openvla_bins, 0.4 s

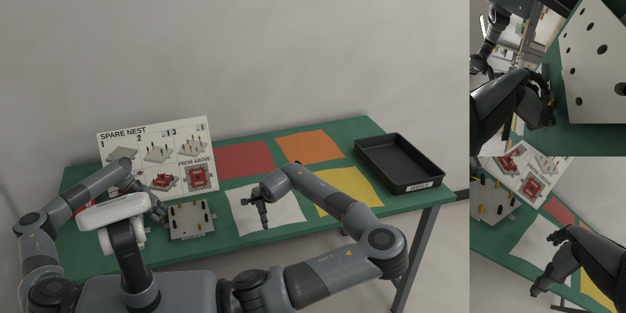R 86 186 1217, 6 82 57, -19 -56 81, 96, tips 17 -13 122, 29 106 123, 6 107 125, -18 107 121. L -268 221 1357, 49 56 67, -60 -34 72, 11, tips 17 -27 108, 26 -66 109, 6 -44 75, -13 -40 67. Base. Camera 1778, -6 -82 -58

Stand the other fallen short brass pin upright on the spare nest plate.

128 128 128 128 128 128 255 128 128 128 128 128 128 128 128 128 128 128 128 127 131 130 128 128 128 31 128 128 128 128 128 128 128 128 128 128 128 128 128 128 128
